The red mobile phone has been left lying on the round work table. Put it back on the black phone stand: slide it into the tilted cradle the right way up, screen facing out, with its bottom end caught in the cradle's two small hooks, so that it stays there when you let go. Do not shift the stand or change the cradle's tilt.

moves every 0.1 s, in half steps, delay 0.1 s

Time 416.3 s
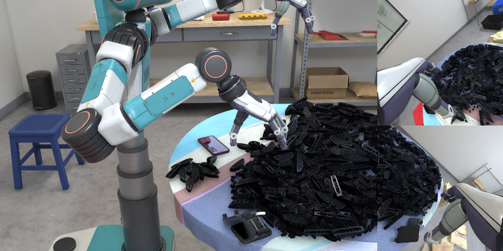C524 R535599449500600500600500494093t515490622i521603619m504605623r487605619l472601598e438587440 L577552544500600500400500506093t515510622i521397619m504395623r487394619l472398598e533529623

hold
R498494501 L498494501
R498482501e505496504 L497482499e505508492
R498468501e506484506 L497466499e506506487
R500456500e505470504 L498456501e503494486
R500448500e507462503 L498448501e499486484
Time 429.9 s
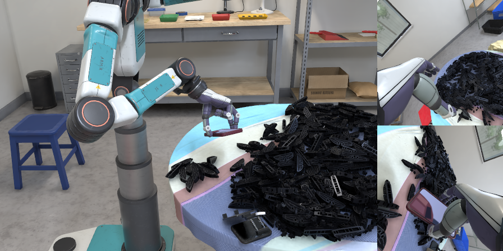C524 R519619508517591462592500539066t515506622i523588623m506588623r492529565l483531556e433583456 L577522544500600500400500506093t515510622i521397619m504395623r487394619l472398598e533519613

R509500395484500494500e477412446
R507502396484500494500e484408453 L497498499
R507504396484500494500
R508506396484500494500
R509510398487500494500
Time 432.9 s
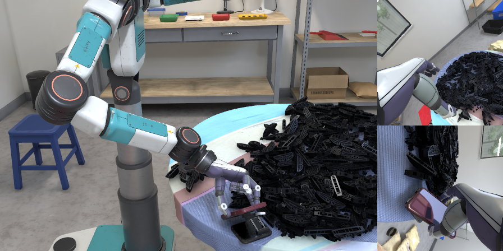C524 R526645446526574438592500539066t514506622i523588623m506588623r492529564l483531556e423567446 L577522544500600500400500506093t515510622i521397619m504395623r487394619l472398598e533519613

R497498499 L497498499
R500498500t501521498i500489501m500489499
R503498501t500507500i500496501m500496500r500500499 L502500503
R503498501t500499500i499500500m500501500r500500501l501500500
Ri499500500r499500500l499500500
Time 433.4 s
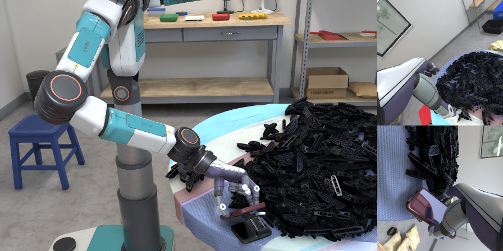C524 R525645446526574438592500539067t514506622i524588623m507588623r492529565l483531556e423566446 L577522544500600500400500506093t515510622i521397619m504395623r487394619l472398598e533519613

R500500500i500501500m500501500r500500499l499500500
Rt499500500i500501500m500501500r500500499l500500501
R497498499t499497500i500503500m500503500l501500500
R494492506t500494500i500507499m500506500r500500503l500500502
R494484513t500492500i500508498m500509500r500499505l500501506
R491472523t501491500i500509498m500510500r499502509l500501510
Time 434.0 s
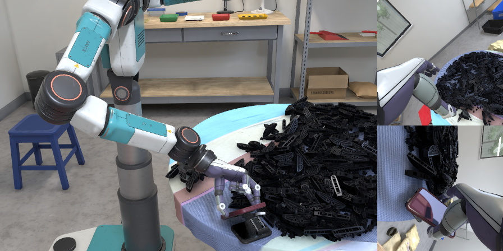C524 R525645446526574438592500539077t514501622i523593622m507593623r492529565l483531556e423566446 L577522544500600500400500506093t515510622i521397619m504395623r487394619l472398598e533519613

R488458529t501491500i500508498m500509500l500501507
R485444533r500501504
R484432534r500501503l500501502 L500498500
R485428533r500501503l500501502
R488430529498500501500t500501500r500501503l500501505
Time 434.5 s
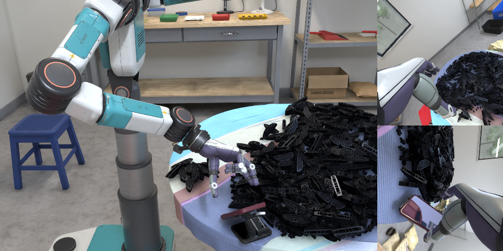C524 R522634453526574438592500539093t515490622i524603619m507604623r492530575l482532565e421557442 L576522544500600500400500506093t515510622i521397619m504395623r487394619l472398598e533519613

R491442523
R494456516l500500503
R497476507e500486496
R498492501e501492497
Re500500500
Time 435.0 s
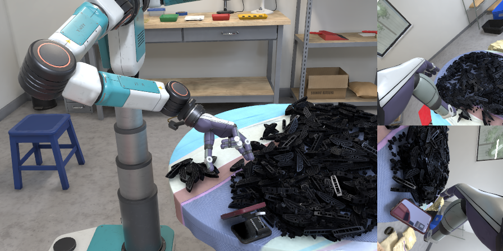C524 R519618459526574438592501539093t515490622i524603619m507604623r492531578l482532570e421548440 L577522544500600500400500506093t515510622i521397619m504395623r487394619l472398598e533519613

hold
R498500501
R500500500 L502500499
R499500498
hold
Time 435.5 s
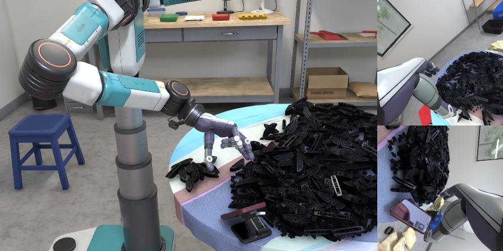C524 R520618460526574438592501539093t515490622i524603619m507604623r492531578l482532570e421548440 L577522544500600500400500506093t515510622i521397619m504395623r487394619l472398598e533519613

hold
hold
hold
hold
hold
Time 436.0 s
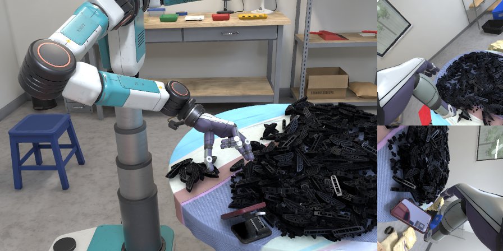C524 R519618459526574438592501539093t515490622i524603619m507604623r492531578l482532570e421548440 L577522544500600500400500506093t515510622i521397619m504395623r487394619l472398598e533519613

hold
hold
hold
hold
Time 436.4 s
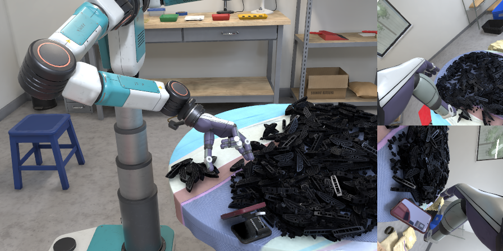C524 R519618459526574438592501539093t515490622i524603619m507604623r492531578l482532570e421548440 L577522544500600500400500506093t515510622i521397619m504395623r487394619l472398598e533519613

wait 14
R498498501
L498498501
R504500502 L501500502
done
